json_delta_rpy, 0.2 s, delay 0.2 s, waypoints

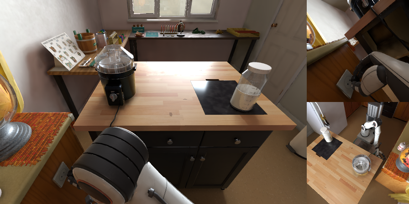R 338 532 725, 11 96 -26, 99 -9 10, 22, tips 22 43 176, 34 87 178, 10 85 177, -15 61 80, -31 59 72. Base. Head 0 38. Camera 26 158 1398, 79 0 -61, 0 -100 0

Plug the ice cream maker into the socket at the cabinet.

{"arm": {"position": {"x": -1.6, "y": 7.8, "z": 0.3}, "rotation": {"roll": 0.4, "pitch": 0.0, "yaw": -0.5}, "grip": 0.06, "thumb": {"thumb_x": 7.1, "thumb_y": 40.2, "thumb_z": -16.1}, "index": {"index_x": -3.5, "index_y": -21.1, "index_z": -8.0}, "middle": {"middle_x": -1.5, "middle_y": -17.3, "middle_z": -7.8}, "ring": {"ring_x": 0.1, "ring_y": 0.1, "ring_z": -0.4}, "little": {"little_x": 0.6, "little_y": 0.0, "little_z": 0.0}}, "base": {"forward": -0.3, "left": 0.1, "turn_left": 0.0}, "head": {"pan": -0.7, "tilt": 0.2}}
